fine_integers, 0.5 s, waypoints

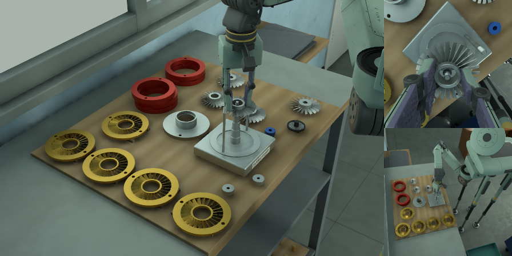R 515 76 161, -1 0 -100, -70 -71 1, 32. Base. Camera 23 911 780, 48 -65 -59, -81 -59 -1
51502,7569,16105,29003,-11934,-68,3154,0,0,0

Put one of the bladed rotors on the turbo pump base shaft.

51502,7569,8105,29028,-11934,-59,2222,45,23,-6
